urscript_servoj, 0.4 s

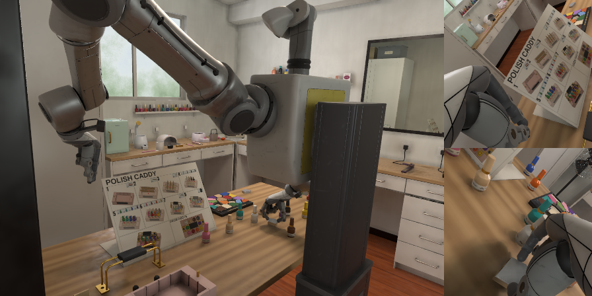R joints 26 75 -109 127 -43 -51 110, 283 -272 26, 2 1 -100, 93 37 2, 20, tips 16 26 123, 18 75 124, 7 48 70, -11 45 62. L joints 32 124 -53 134 132 -22 -40, 405 452 330, 2 -2 -100, -75 66 -3, 0, tips 17 -41 133, 20 -54 135, 7 -47 74, -11 -44 65. Torso joints 847. Base. Camera -406 760 579, 69 -70 -19, -71 -71 3
servoj([0.4578, 1.3143, -1.9098, 2.2228, -0.7449, -0.8908, 1.9125]) # right
rq_move(206) # right
set_thumb([0.016, 0.026, 0.123]) # right
set_index([0.018, 0.075, 0.124]) # right
set_middle([0.007, 0.048, 0.070]) # right
set_ring([-0.011, 0.045, 0.062]) # right
servoj([0.5520, 2.1729, -0.9233, 2.3409, 2.3089, -0.3851, -0.6951]) # left
rq_move(255) # left
set_thumb([0.017, -0.041, 0.133]) # left
set_index([0.020, -0.054, 0.135]) # left
set_middle([0.007, -0.047, 0.074]) # left
set_ring([-0.011, -0.044, 0.065]) # left
set_torso([0.847])
set_base([0.000, 0.000, 0.0000])

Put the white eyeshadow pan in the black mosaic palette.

servoj([0.6726, 1.4792, -1.9791, 2.3208, -0.7161, -0.5839, 1.7167]) # right
rq_move(243) # right
set_thumb([0.017, 0.040, 0.119]) # right
set_index([0.020, 0.061, 0.118]) # right
set_middle([0.007, 0.049, 0.068]) # right
set_ring([-0.011, 0.046, 0.061]) # right
servoj([0.5493, 2.1706, -0.9225, 2.3405, 2.3049, -0.3836, -0.6926]) # left
set_thumb([0.018, -0.045, 0.133]) # left
set_index([0.019, -0.056, 0.135]) # left
set_base([0.000, 0.000, -0.0001])
